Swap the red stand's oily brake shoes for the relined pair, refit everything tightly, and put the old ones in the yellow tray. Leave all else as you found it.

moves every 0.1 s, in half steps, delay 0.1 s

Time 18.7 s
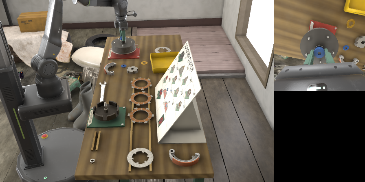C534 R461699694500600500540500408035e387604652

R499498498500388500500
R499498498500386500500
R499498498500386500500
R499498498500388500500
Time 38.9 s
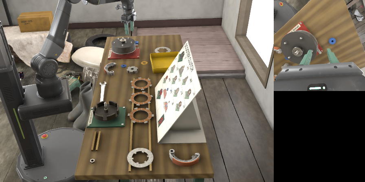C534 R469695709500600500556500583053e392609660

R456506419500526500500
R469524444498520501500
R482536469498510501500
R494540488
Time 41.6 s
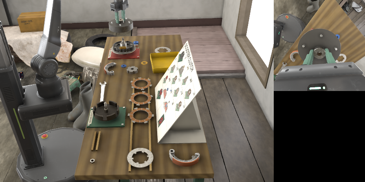C534 R458676711500600500570500572039e384604656

R481546586
R482554579
R484560574
R484566569
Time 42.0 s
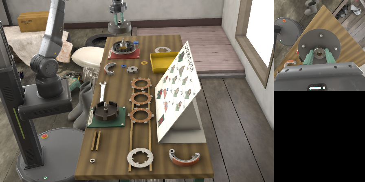C534 R454688729500600500570500572039e387610668

R485574559
R487582549
R491580534
R494568519
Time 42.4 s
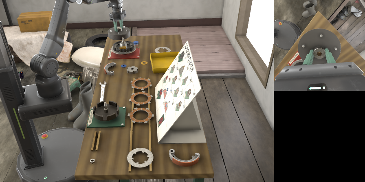C534 R452705740500600500570500572039e389616676

R498548505
R499530498
R498512496
R498500496
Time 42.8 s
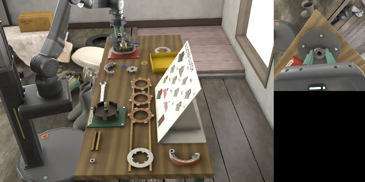C534 R451716741500600500570500572039e391620681

hold
hold
R498500496500500500513
hold
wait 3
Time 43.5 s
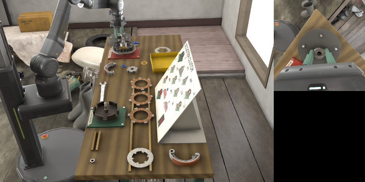C534 R451716741500600500570500572052e391620681

hold
R499488498
R499468498
R499452489502508499500
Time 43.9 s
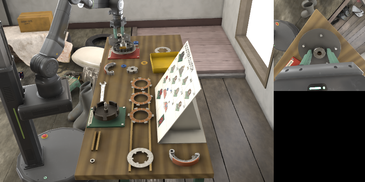C534 R451714741500600500570500572052e391620680

R502444474500518500500
R506442454500538500500
R508448437500566500500
R509454426500588500500
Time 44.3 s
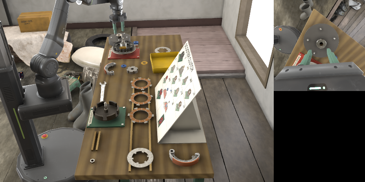C534 R452704735500600500583500555052e389616675

R511460420500598500500
R512464418500602500500
R512466418500604500500
R512470418500604500500
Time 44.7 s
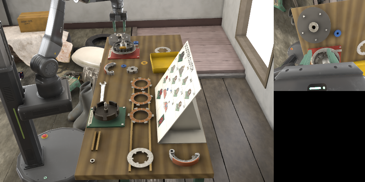C534 R455695716500600501597500476052e386607661

R511474416498604501500
R510476414498604501500
R512480413500604500500
R512484413500600500500
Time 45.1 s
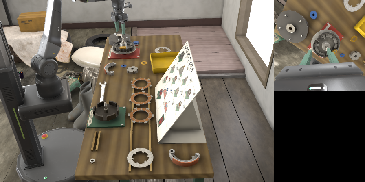C534 R458690698500600500553500415052e383603651

R513490415500592500500
R510498427500572500500
R505508448500546500500
R501510472498524501500
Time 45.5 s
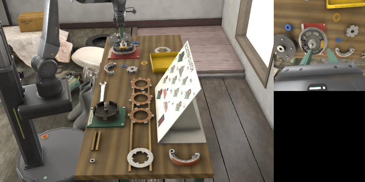C534 R460689684500600501505501400052e382601645

R501506488
hold
hold
hold
R497516499501500497475
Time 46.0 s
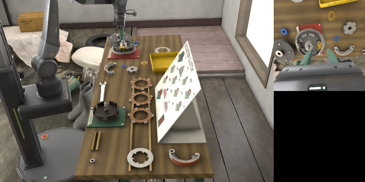C534 R461691682500600500499500400052e382601644

R497534499
R497546499500500500500
R500550500
R499546498
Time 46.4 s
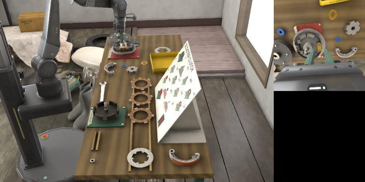C534 R461700682500600500498500400027e385602646

R499538498
R499534498
R499530498
R499516498
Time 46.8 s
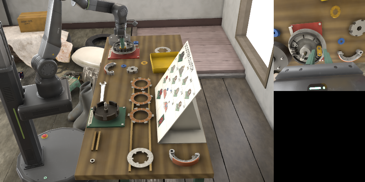C534 R461708682500600500498500400027e387603648

hold
hold
R497498499500500500473
hold
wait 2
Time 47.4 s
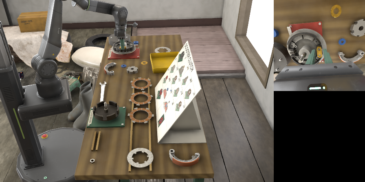C534 R461708682500600500498500400023e388603648

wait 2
R499496498
R499490498
R499480498
R497466499
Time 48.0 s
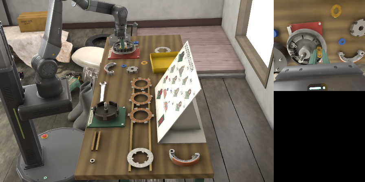C534 R461708682500600500498500400015e387603648

R500454496500496500500
R510464484500484500500
R523480470500468500500
R536506452500452500500
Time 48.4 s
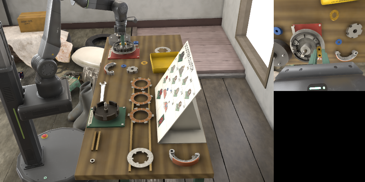C534 R463701679500600500510500401015e386602646

R545536439500440500500
R542568442500434500500
R534584456499434498500
R519582475499444498500
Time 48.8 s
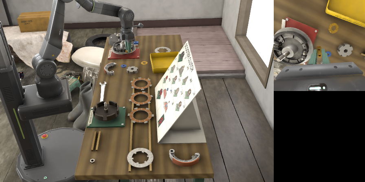C534 R471711668500600500549501413015e393605645

R506570486500458500500
R502548495500476500500
R499530498
R497514499
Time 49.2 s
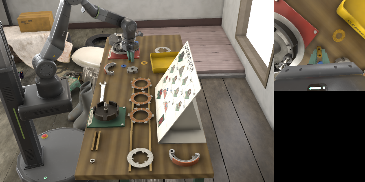C534 R473725666500600500570500428015e402610648

hold
hold
R499500498500500500517
hold
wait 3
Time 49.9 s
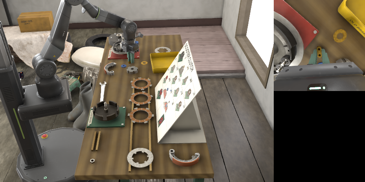C534 R473726666500600500570500428031e402610648

hold
R498494501
R498478501
R498456501500498500500
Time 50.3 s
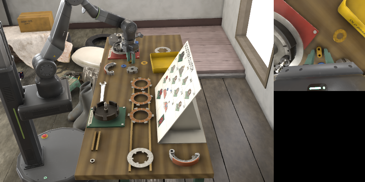C534 R473725666500600500570500428032e402610648

R495428503500486500500
R488410508500474500500
R477406521502464499500
R465414536500458500500
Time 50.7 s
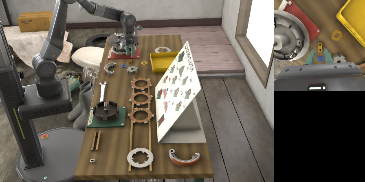C534 R472709667500600500578500438032e393604644

R450434552500456500500
R437458566500454500500
R431484571500454500500
R429506572500454500500
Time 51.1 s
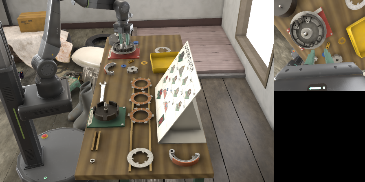C534 R462698678500600500593500463032e384601644

R434528568500458500500
R442540559500464500500
R461548538501476502500
R482552518501488502500
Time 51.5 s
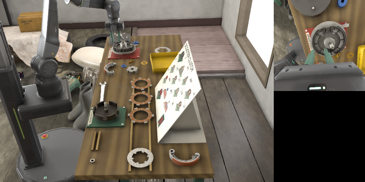C534 R449702692501600499600499494032e379601648

R495548503
R497538499
R499520498
hold
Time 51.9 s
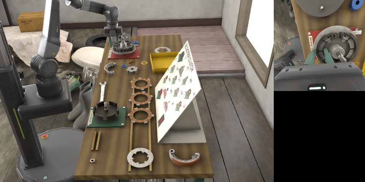C534 R446713695500600500600500499032e382603653

R499498498
hold
R499498498502500499468
hold
hold
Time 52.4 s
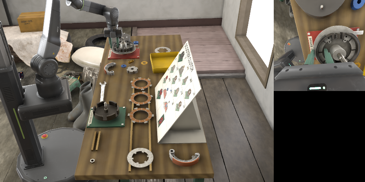C534 R446713695500600500600500499032e382603653

hold
hold
hold
R499496498
R499484498
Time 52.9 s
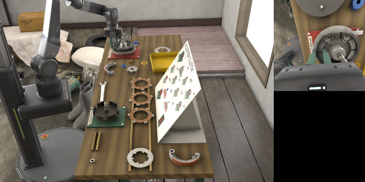C534 R446713695500600500600500499022e382603653

R499466498
R499450498
R503442496500502500500
R518434491500508500500
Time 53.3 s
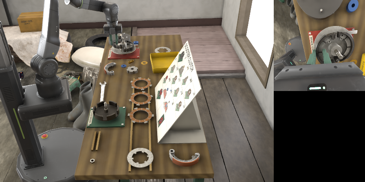C534 R447704694500600500600500498022e379601649

R539430484500516500500
R566444475500528500500
R586464470500538500500
R597482466500546500500
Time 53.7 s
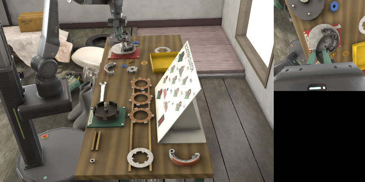C534 R460693690500600500598500479022e383602648

R599492465499552498500
R599502465499554498500
R599508465499552498500
R599514465500552500500
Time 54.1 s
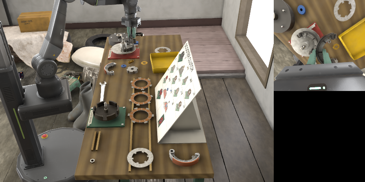C534 R481693683500600500583500444022e398609651

R597518466502554499500
R594524465501554497500
R594526465499552498500
R594530468500552500500
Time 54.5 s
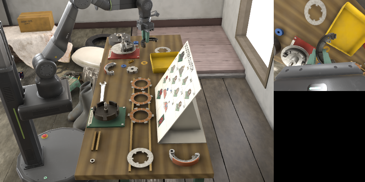C534 R502698676500600500554500416022e415620652

R594534468500552500500
R589538468499552498500
R586544470499548498500
R578552473501538497500
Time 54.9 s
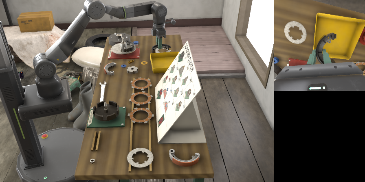C534 R522707669500600500519500402022e432636652

R569560476501526497500
R541560483500514500500
R516554492500506500500
R502540499
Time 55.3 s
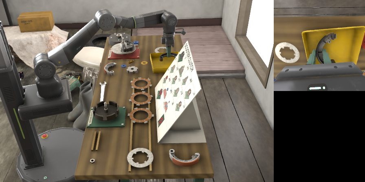C534 R532719666499600500506500400022e440649652

R496528502
R498514501
hold
R497498499
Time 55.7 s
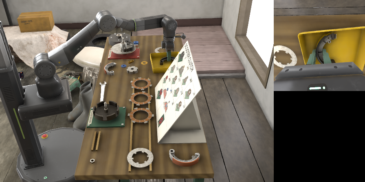C534 R532724666500600500506500400022e442651652

hold
hold
R497498499500500500510
hold
hold
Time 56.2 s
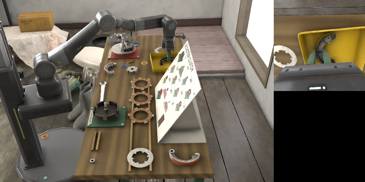C534 R532724666500600500506500400024e441650652

hold
R498496501
R500480500
R497464499
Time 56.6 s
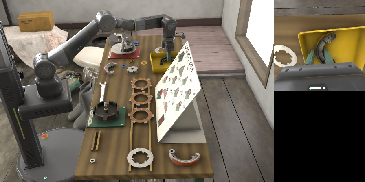C534 R532723666500600500506500400032e441650652

R489460501500496500500
R480466508500488500500
R456470523500470500500
R431470533500452500500
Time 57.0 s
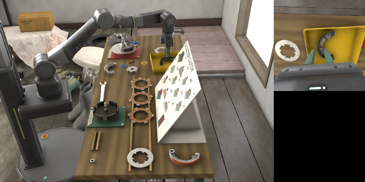C534 R528715668500600500516500401032e437643653

R415470539500438500500
R408474545500430500500
R407476546500428500500
R406478544500428500500
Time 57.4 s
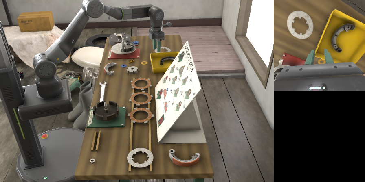C534 R509710677501600500561500421032e422627655

R406480544500428500500
R405482547500428500500
R405484547500428500500
R408486545498430501500
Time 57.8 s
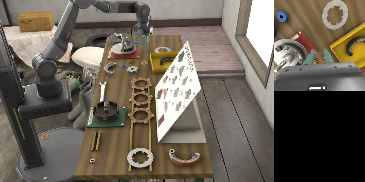C534 R489706687501600500593499464032e407616656

R420492537498440501500
R437500530501454502500
R462514517501474502500
R485526506500490500500
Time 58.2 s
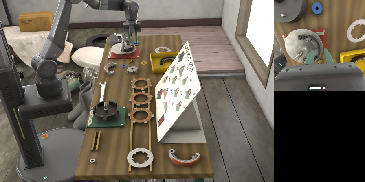C534 R476706694500600500600500496032e399611657

R496534500
R497534499
R499520498
R499506498
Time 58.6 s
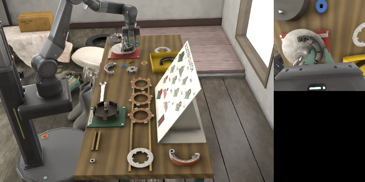C534 R475713694500600500600500498032e400612658

hold
hold
R499498498500500500468
hold
hold
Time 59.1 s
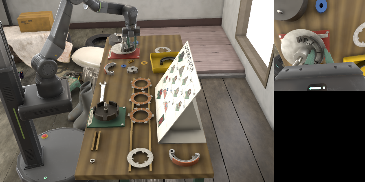C534 R475714694500600500600500498032e400613659

hold
hold
hold
R499494498
R499482498
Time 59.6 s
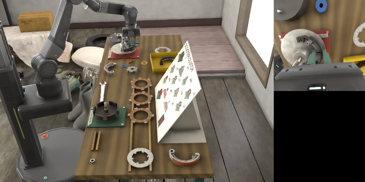C534 R475713694500600500600500498022e400613659

R499464498
R499452498
R500450496501502502500
R513456482501510502500
